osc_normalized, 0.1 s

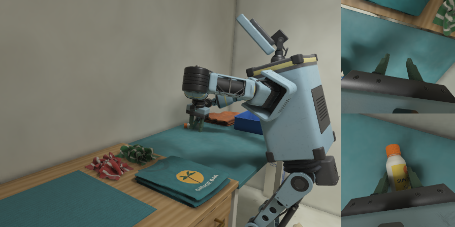R 708 -227 819, 40 25 -88, 53 -85 0, 47. L 374 261 984, 11 -5 -99, 99 1 11, 46. Base. Camera -336 1374 1381, 60 -76 -24, -78 -62 2

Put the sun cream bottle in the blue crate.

[-0.017, -0.006, 0.081, 0.000, 0.000, 0.000, 0.24, 0.000, 0.000, 0.000, 0.000, 0.000, 0.000, 0.16, 0.000, 0.000, 0.000]
